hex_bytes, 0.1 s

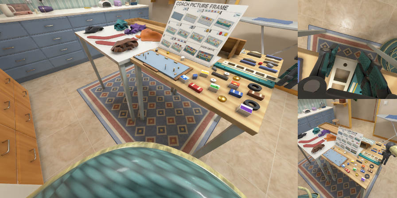R 663 293 384, 0 100 0, -73 0 -68, 51. Base. Camera 1136, 0 74 67, 100 0 0

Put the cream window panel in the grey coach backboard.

8007AC800800800800A0A800800800
